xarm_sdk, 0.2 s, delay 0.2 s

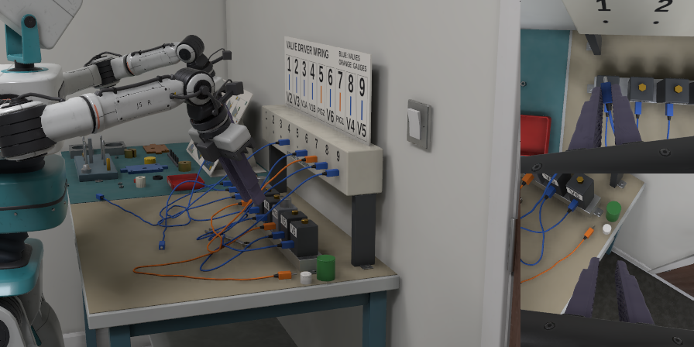R 512 -372 220, 44 25 -86, 49 -87 0, 23. L 580 351 213, 43 12 -90, 28 -96 0, 13. Base. Camera 264 -1794 626, 18 95 -24, 98 -19 -2
right.set_servo_cartesian([511.6, -372.0, 220.1, 180.0, -30.2, 29.3])
right.set_gripper_position(152)
left.set_servo_cartesian([580.3, 350.8, 212.8, 180.0, -26.4, 16.0])
left.set_gripper_position(86)
base.move(0.0, 0.0, 0.0)

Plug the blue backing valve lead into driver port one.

right.set_servo_cartesian([511.6, -371.9, 220.1, 179.9, -30.2, 29.3])
left.set_servo_cartesian([636.3, 364.8, 221.5, 180.0, -26.7, 5.7])
left.set_gripper_position(0)
base.move(0.1, 0.0, 0.0)
